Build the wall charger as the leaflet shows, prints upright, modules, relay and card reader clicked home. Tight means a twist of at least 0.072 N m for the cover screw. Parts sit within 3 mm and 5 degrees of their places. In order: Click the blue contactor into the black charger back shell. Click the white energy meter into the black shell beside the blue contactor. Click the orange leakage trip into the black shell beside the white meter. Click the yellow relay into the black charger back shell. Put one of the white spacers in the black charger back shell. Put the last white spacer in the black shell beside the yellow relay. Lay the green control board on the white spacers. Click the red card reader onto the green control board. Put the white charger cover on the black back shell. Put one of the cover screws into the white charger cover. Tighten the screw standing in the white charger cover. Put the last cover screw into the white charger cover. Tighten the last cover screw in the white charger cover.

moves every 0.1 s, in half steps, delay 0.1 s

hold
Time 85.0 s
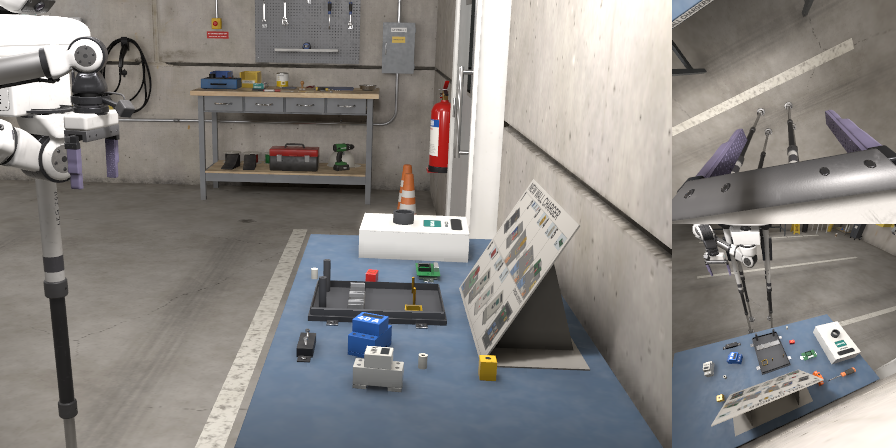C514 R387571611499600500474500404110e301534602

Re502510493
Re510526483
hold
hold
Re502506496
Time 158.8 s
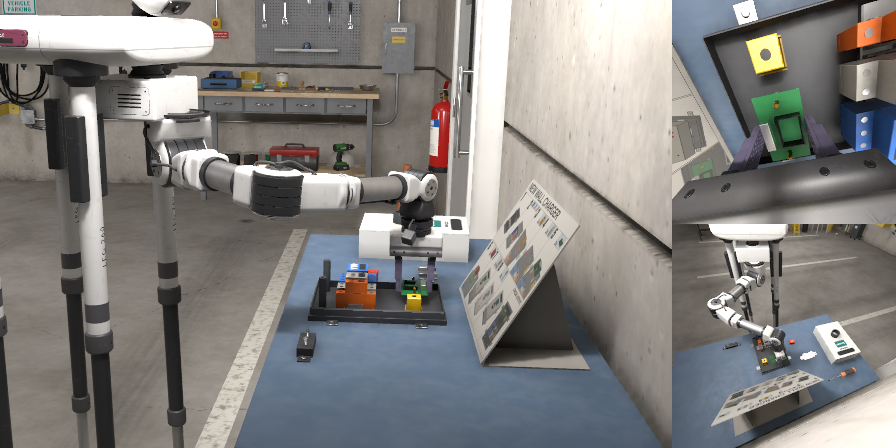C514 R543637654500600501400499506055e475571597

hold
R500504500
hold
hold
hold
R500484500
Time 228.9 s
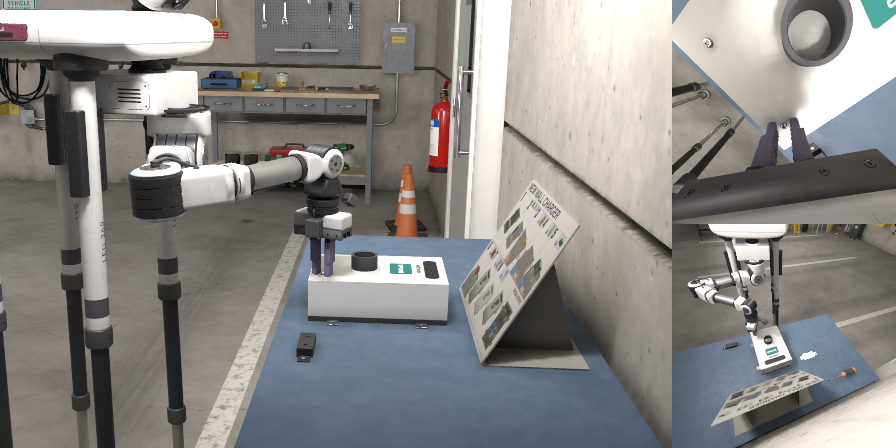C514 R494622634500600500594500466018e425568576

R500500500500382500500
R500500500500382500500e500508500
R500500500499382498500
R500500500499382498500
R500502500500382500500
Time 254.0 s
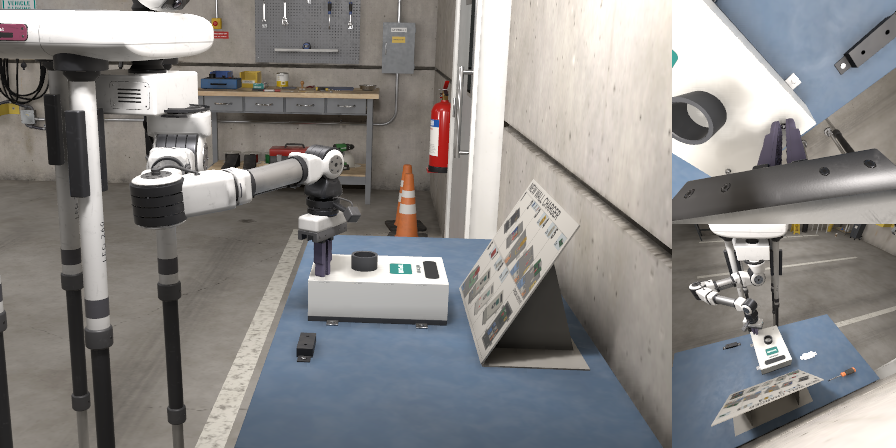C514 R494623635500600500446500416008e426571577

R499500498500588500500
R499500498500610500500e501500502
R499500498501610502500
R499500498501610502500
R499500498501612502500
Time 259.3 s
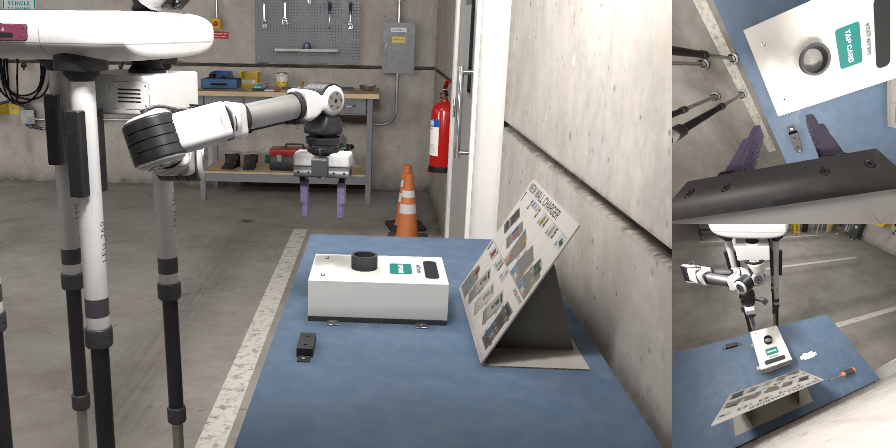C514 R494592634500600500599500484060e424546579

hold
hold
hold
hold
hold
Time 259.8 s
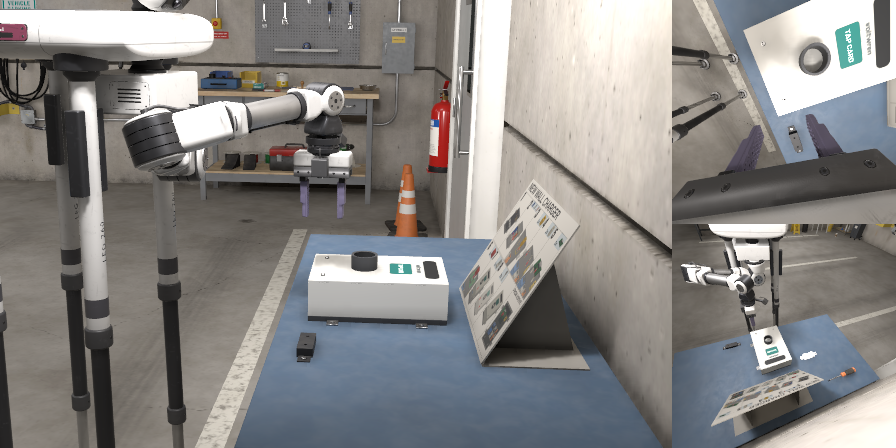C514 R494592634500600500599500484060e424546579

done
